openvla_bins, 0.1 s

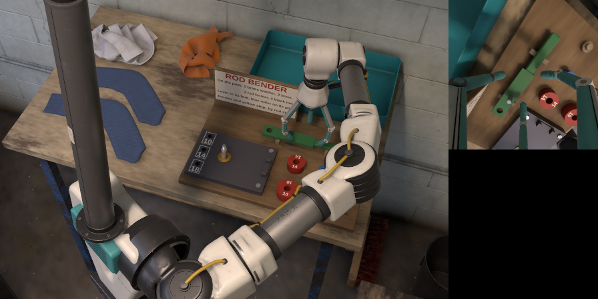R 226 -45 1604, 1 60 80, -24 78 -58, 79, tips 0 -46 199, 40 23 200, -40 23 200. Camera 1330, -1 -60 -80

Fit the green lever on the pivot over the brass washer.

128 132 133 128 128 128 116 128 128 128 128 128 128 128 128 128
